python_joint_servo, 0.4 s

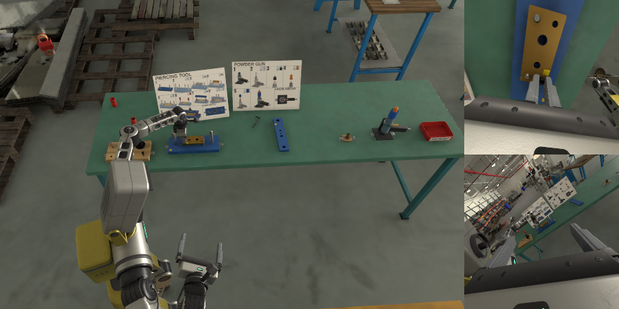R joints 24 80 29 130 -40 59 10, 289 -182 501, 37 91 -20, 83 -42 -36, 110. L joints 68 76 -78 57 92 -79 143, 396 621 75, 1 -1 -100, -29 -96 1, 11. Torso joints 469. Base. Camera 239 -627 1518, 20 58 -79, 94 -34 -1
right.servo_j([0.424, 1.390, 0.507, 2.267, -0.706, 1.025, 0.180])
right.gripper.move(0.110)
left.servo_j([1.194, 1.335, -1.360, 0.995, 1.597, -1.384, 2.496])
left.gripper.move(0.011)
torso.move(0.469)
base.move(0.000, 0.000, 0.000)

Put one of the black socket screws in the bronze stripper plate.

left.servo_j([1.182, 1.336, -1.357, 0.998, 1.596, -1.372, 2.397])
left.gripper.move(0.000)
